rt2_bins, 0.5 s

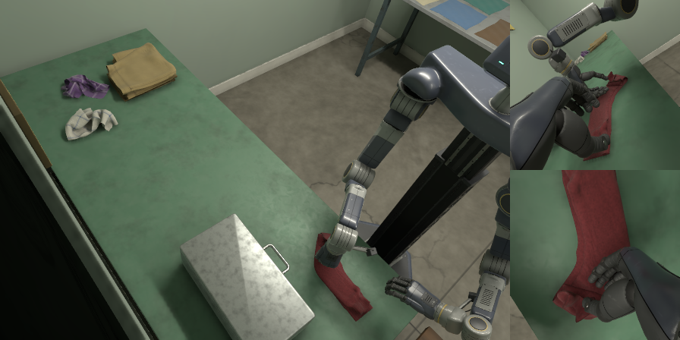R 426 -34 844, -57 -45 -69, 53 43 -73, 24, tips 15 27 124, 21 66 125, 4 66 126, -12 67 121, -28 69 109. L 375 203 912, 8 -43 -90, -17 88 -44, 45, tips 15 -17 124, 21 -77 125, 4 -77 125, -13 -77 121, -28 -79 109. Base. Camera 1059 201 2041, -39 -45 -80, -83 55 10

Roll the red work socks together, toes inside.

0 128 128 160 161 88 124 171 128 126 128 128 131 128 128 130 128 128 131 128 128 132 128 128 128 128 128 128 128 135 128 128 128 128 128 128 128 128 128 128 128 128 128 128 128 128 128 128
